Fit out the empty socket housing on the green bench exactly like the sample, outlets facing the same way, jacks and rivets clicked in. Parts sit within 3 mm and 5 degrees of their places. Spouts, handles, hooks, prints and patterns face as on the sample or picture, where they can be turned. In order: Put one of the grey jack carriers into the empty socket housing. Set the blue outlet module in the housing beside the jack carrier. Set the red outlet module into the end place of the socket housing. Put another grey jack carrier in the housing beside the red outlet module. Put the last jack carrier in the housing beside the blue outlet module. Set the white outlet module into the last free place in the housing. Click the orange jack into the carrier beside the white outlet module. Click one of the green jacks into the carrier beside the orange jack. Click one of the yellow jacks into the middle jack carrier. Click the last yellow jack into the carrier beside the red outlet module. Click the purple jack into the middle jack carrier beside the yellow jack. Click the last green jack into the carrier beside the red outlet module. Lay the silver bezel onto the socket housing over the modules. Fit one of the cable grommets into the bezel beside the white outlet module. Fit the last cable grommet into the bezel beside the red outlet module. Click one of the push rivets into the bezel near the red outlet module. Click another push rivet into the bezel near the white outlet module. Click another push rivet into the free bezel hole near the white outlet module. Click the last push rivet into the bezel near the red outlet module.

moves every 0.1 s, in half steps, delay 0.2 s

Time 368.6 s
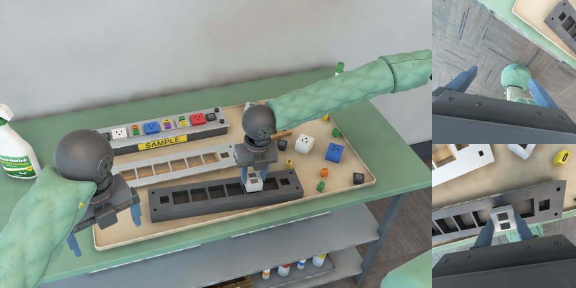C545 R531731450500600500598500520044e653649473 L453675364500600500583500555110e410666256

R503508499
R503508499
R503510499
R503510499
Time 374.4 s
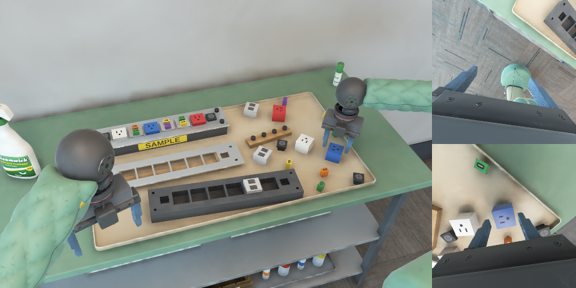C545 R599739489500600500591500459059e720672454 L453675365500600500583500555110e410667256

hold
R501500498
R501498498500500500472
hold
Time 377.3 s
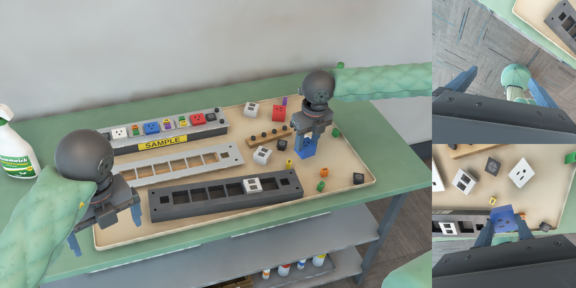C545 R569722474500600500589500546044e695657465 L453675365500600500583500555110e410667256

R444496469502460501500
R447498468500462500500e434490520
R444496469500460500500e432490519
R446496470499460502500e434492515
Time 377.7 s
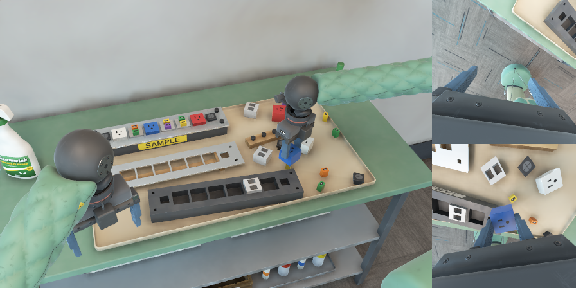C545 R558723467500600501571499570044e683654468 L453675365500600500583500555110e410667256

R446498470499460502500
R446498470500460500500
R448496471500462500500
R448496471500460500500e431498512
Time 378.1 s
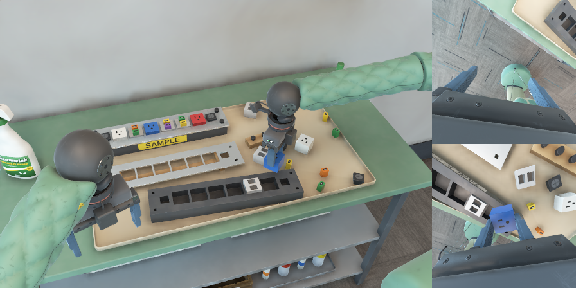C545 R545723461500600500548500588044e670652471 L453675364500600500583500555110e410667256

R448498471499460502500e432498510
R446498470499460502500
R446502470502460501500
R448506471502460501500
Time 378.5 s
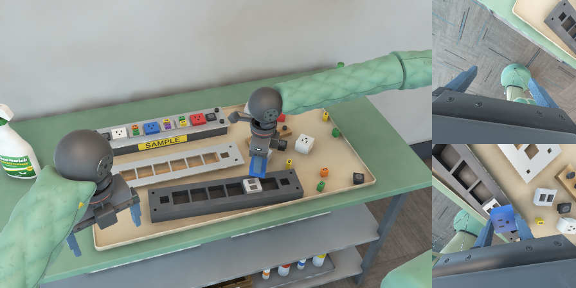C545 R534722455500600500521500598044e657650473 L453675364500600500583500555110e410666256

R451516473500462500500e436512507
R458524476499466502500
R474526484499476502500
R490526493500488500500
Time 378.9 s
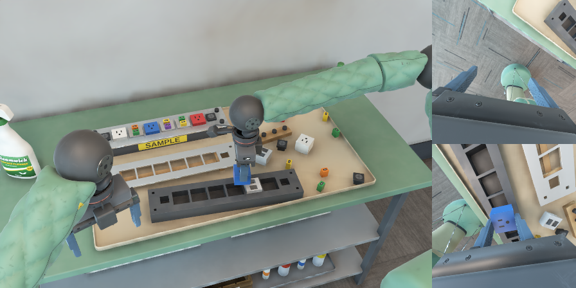C545 R522725449500600500491500600044e644652475 L453675364500600500583500555110e410666256

R501516498
R503506499
hold
hold
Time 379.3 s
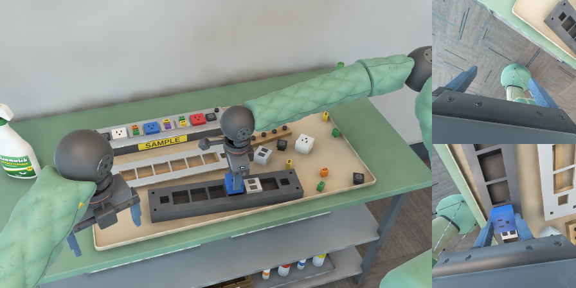C545 R518730447500600500480500598044e639654476 L453675365500600500583500555110e410666256

hold
hold
R504498500
R506498501
hold
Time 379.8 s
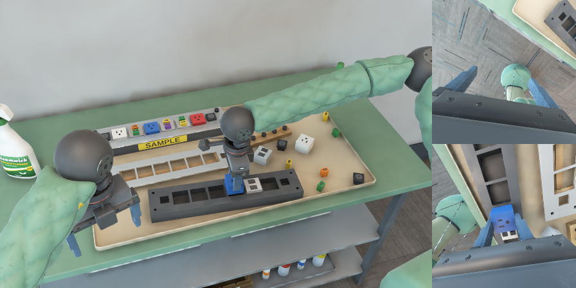C545 R518731447500600500480500598044e639655476 L453675364500600500583500555110e410666256

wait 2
R504498500
hold
R504502500
R504506500
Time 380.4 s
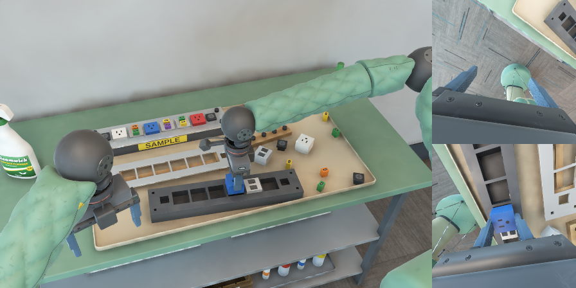C545 R519731447500600500480500598044e640655476 L453675364500600500583500555110e410666256

R502508501
R502508501
R503508499
R503508499
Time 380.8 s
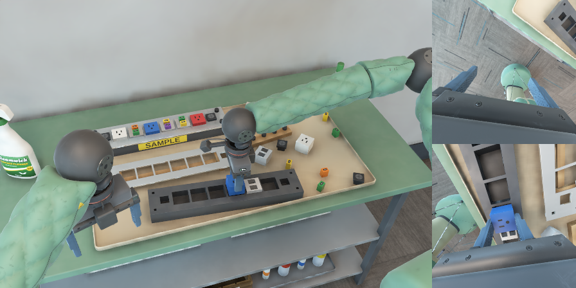C545 R519732447500600500480500598044e640656476 L453675364500600500583500555110e410666256

R503508499
R503508499
R503510499e490506502
R503510499e490506502
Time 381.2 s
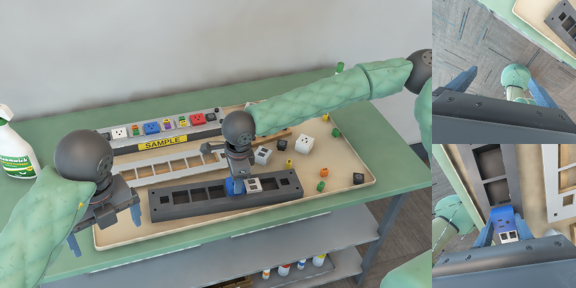C545 R519735447500600500480500598044e640657477 L453675364500600500583500555110e410666256

R503508499e490506502
R503506499
R502504501
hold
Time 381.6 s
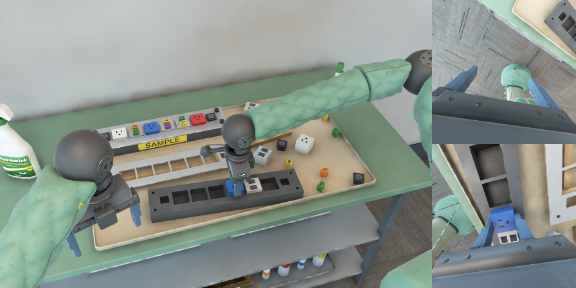C545 R519737447500600500480500598044e639657477 L453675364500600500583500555110e410666256

hold
R503498499500500500510
R503498499500500500508
hold
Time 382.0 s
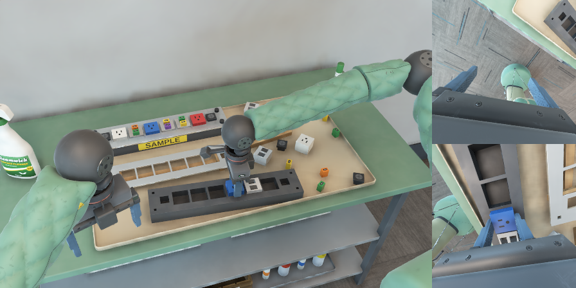C545 R519738447500600500480500598044e639658477 L453675364500600500583500555110e410666256

R503498499
hold
hold
hold
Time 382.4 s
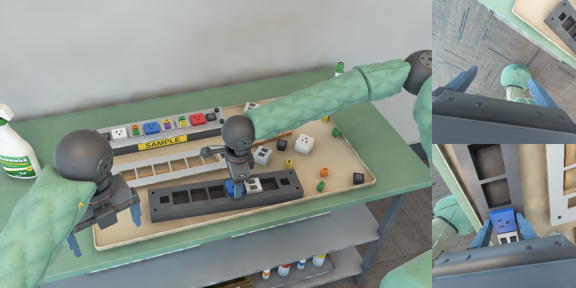C545 R519738447500600500480500598052e639658477 L453675364500600500583500555110e410666256

R503496499
R503492499
R503480499
R504464505
R516454526
R528452555500502500500
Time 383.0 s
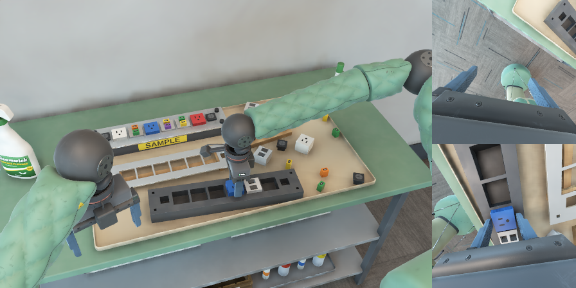C545 R519736447500600500480500598052e639657477 L453675364500600500583500555110e410666256

R540466579500506500500e547502500
R546484594500508500507e549510501
R549494602500508500500e551516502
R550496604500510500500e546520501
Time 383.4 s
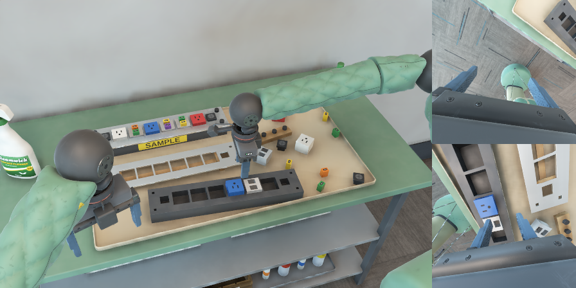C545 R525728460500600500483500599052e648656476 L453675364500600500583500555110e410666256

R549496602502512501500e540518501
R549498602502514501500e536518500
R551498603500516500500e531518500
R550498600500514500500e524520501
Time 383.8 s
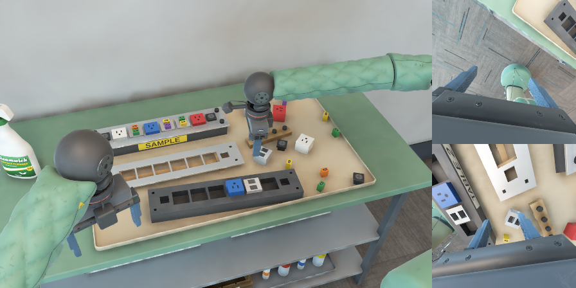C545 R535728482500600500491500600059e659659476 L453675364500600500583500555110e410666256

R547498601502514501500e517520502
R550498604503514499500e515516501
R549498602501514498500e508514502
R551496603500514500500e503516504
